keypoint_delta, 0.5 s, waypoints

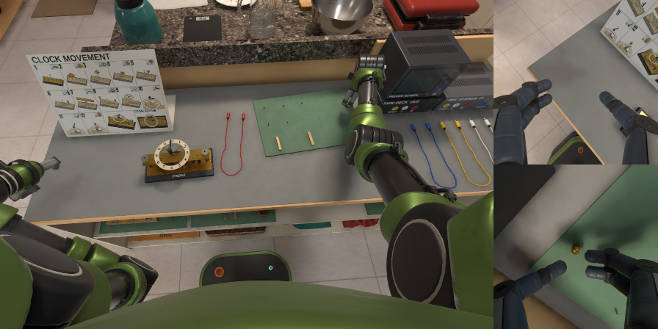R 421 757 674, -1 100 1, -49 1 -87, 22, tips 0 -20 129, 12 20 131, -12 19 130. L -559 587 252, -41 84 36, 66 0 75, 67, tips 0 43 145, 12 -41 147, -12 -41 147. Base. Camera 802, 0 90 44, 100 0 0

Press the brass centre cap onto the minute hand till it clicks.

R499506502500501493504500501t500500500i500500501m500498499 L499500500497501496503501503t500501500i500500500m500500500 B500500500
